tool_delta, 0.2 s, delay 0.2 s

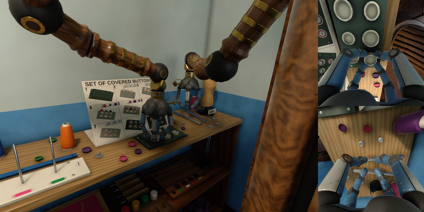R 190 294 1004, 0 100 0, 23 0 97, 36, tips 0 -28 179, 28 0 179, 0 28 179, -28 0 179. L 1 351 694, 0 100 0, 99 0 -11, 37, tips 0 27 179, 29 0 179, 0 -29 180, -28 0 179. Base. Camera 392, 1 29 96, 100 -4 0

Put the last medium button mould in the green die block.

R500500500500500500501t500500500i500500500m500500500r500500500 L500500506500500500485t500496499i495500498m500507498r503500499 B500500500
